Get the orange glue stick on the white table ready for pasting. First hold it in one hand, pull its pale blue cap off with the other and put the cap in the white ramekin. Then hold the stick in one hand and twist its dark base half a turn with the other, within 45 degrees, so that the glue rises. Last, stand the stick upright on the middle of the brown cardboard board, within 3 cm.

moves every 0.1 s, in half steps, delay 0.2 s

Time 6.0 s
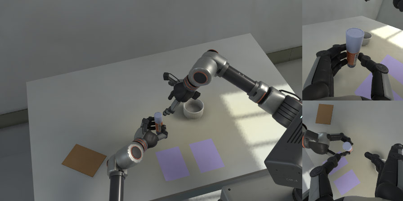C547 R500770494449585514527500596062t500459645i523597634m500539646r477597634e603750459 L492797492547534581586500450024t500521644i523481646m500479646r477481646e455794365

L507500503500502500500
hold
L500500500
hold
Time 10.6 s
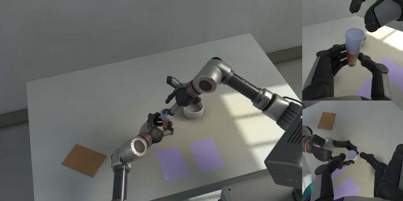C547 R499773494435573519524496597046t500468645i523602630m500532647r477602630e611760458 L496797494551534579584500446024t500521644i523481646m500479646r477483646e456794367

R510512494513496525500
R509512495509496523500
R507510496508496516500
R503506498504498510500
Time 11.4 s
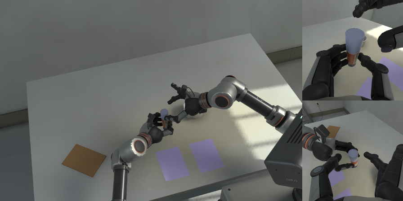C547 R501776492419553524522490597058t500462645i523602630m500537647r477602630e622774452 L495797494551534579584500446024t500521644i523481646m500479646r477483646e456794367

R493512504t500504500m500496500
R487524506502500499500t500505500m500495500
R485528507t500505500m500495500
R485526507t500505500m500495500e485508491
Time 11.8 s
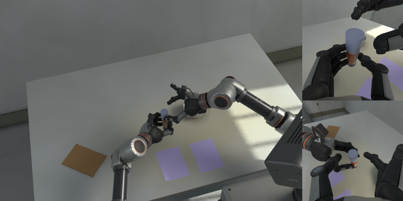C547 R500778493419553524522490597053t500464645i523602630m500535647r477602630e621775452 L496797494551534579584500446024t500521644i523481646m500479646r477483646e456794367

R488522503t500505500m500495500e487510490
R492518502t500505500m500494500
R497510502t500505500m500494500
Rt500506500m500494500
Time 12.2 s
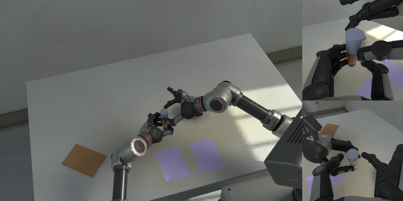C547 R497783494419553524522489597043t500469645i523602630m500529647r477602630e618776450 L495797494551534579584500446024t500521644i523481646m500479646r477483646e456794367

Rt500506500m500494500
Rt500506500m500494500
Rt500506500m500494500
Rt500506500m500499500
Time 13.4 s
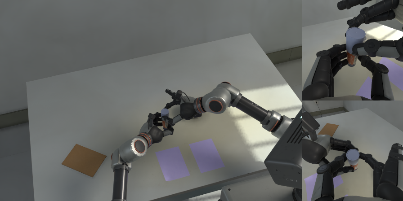C547 R497784494419553524522489597024t500480644i523595636m500521646r477595636e618776450 L496797494551534579584500446024t500521644i523482646m500479646r477483646e456794367

R502486499
R499486498
R499486498
R499488498
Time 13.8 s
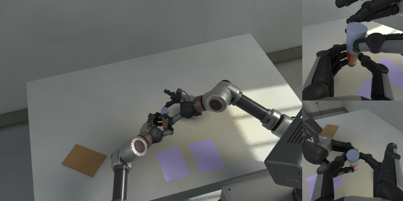C547 R497781494419553524522489597024t500480644i523588641m500521646r477588641e618775451 L496797494551534579584500446024t500521644i523482646m500479646r477483645e456794367

R500490500
R500494500
Lm500520492r500514495
hold
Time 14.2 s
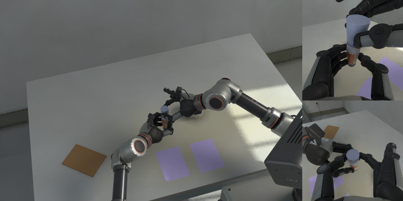C547 R497779494419553524522489597024t500480644i523588641m500521646r477588641e618774451 L495797494551534579584500446024t500521644i523482646m500479646r477483646e456794367

hold
R499492498
R499482498
R504474502
R512472512499500498500
R534480536494508490500
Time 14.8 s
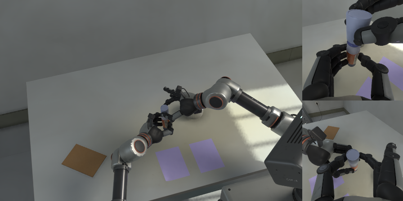C547 R497776493419553524522489597024t500480644i523588641m500521646r477588641e618773452 L495797494551534579584500446024t500521644i523482646m500479646r477483646e456794367

R555496560487518482500e515470521
R567518571485524479500e516476518
R568538573485524479500
R567552571485524479500
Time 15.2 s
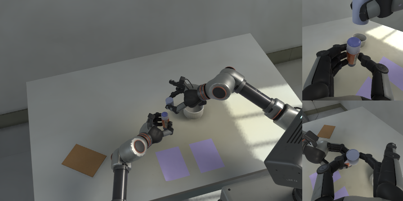C547 R506774503426562527529494595024t500480644i523588641m500521646r477588641e621767457 L495797494551534579584500446024t500521644i523482646m500479646r477483646e456794367

R562560567485524479500
R558568563486522478500
R552570557487522480500
R540564541490518483500
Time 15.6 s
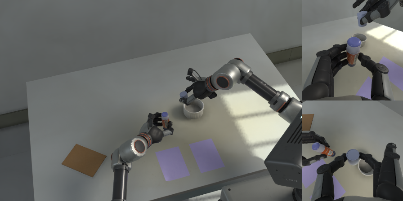C547 R520786518442576531545499589024t500480644i523588641m500521646r477588641e623763459 L496797494551534579584500446024t500521644i523482646m500479646r477483646e456794367

R526554526492514486500
R514534515495510491500
R504518507
R501508502499502498500
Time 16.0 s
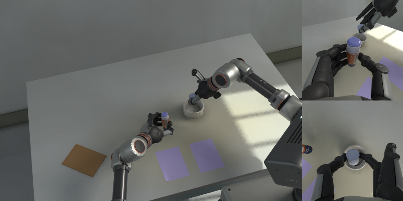C547 R528799527455584531556500583024t500480644i523588641m500521646r477588641e621761460 L496797494551534579584500446024t500521644i523482646m500479646r477483646e456794367

hold
hold
hold
R499514498
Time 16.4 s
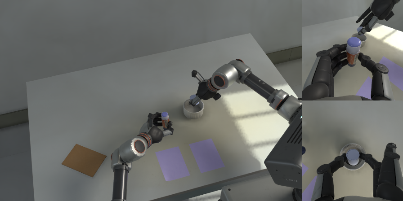C547 R529801527457585531557500582024t500480644i523588641m500521646r477588641e620761460 L495797494551534579584500446024t500521644i523482646m500479646r477483646e456794367

R499530498
R499536498e495520489
R500532500
R500524500
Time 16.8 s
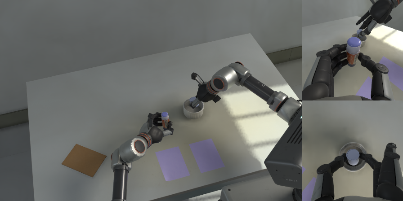C547 R528806527457585531557500582024t500480644i523588641m500521646r477588641e620764458 L496797494551534579584500446024t500521644i523482646m500479646r477483646e456794367

R500514500
R499508498
hold
R500500500
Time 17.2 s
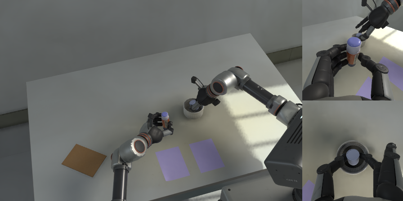C547 R528810527457585531557500582024t500480644i523588641m500521646r477588641e619765457 L496797494551534579584500446024t500521644i523482646m500479646r477483646e456794367

hold
Rt500523490i500501500m500462480r500501500
Rt500508497m500485495
Rt500499500m500500501
Rt500499500m500501500
Rt500499500m500501500 Lt500470486m500521492r500514496
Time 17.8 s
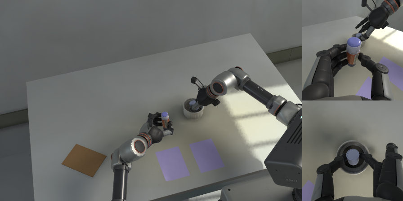C547 R528810527457585531557500582025t500479644i523588641m500521647r477588641e619765457 L495797494551534579584500446024t500521644i523482646m500479646r477483646e456794367

Rt500498500m500501499
Rt500496500m500502499
Rm500503499
Rm500502500
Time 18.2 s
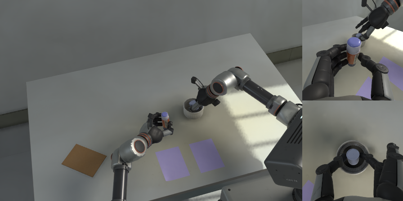C547 R528810527457585531557500582031t500476644i523588640m500524647r477588640e619765457 L495797494551534579584500446024t500521644i523482646m500480646r477483646e456794367

Ri500506496r500506496
Rt500499500i500510493r500510493
Rt500499500i500510492r500510492
Ri500507494r500507494
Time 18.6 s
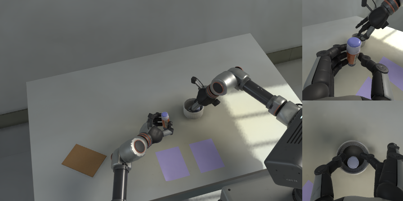C547 R528810527457585531557500582035t500473644i523593637m500526647r477593637e619765457 L495797494551534579584500446024t500521644i523482646m500480646r477483646e456794367

Ri500504496r500504496
Ri500507494r500507494
R500498500t500496500i500508493m500503500r500508493
R500486500t500491500m500509500 L498496501499498494500
R501472497t500488500i500503497m500511500r500503497 L495492503494496487500
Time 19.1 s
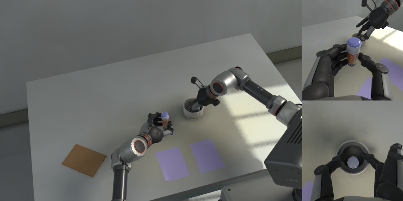C547 R528810527457585531557500582036t500473644i523598633m500526647r477598633e619765457 L495797494551534579584500446024t500521644i523482646m500480646r477483646e456794367

R500452496497500507500m500509500 L491486505491492477500
R499438491490502513500 L488482507487490468500
R499436487481502523500i500503497r500503497 L486480508485488460500
R497442483475502532500 L487478510484486456500
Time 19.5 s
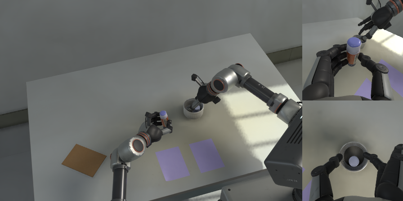C547 R528802526454584529557503582056t500463645i523600631m500536647r477600631e621763459 L494794495552532580586486450024t500521644i523482646m500480646r477483646e457794368

R495450480473502536500 L487480510483484454500
R492458479471504537500e505526485 L486480508483484454500
R491464477469504538500e499532479 L488482507483486454500
R490470476470502539500 L488482507483486457500
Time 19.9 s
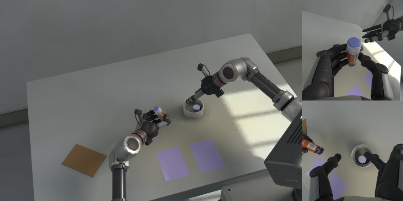C547 R527789522435575515555531577059t500461644i523600631m500537647r477600631e624766458 L491790497552524582580452463024t500521644i523482646m500480646r477483646e459796369

R487476475470502539500 L488482507483486457500
R482480474469502540500 L491482508484486456500
R479482473469504540500 L489482509484484456500
R477484474469504540500 L488482507484484456500
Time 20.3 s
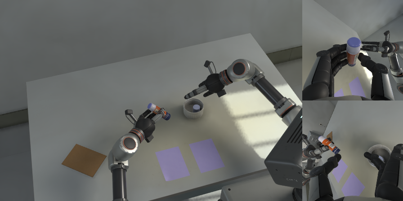C547 R524782516416555502543563565059t500461644i523601631m500537647r477601631e623774452 L489786499551517584561424479024t500521644i523482646m500480646r477483646e461797369

R474488474469504540500 L488480507484486456500
R471492476469504540500 L488480507483486457500e505502504
R465494477470504539500 L486478508484486458500
R460496480472504538500 L489478509485488460500
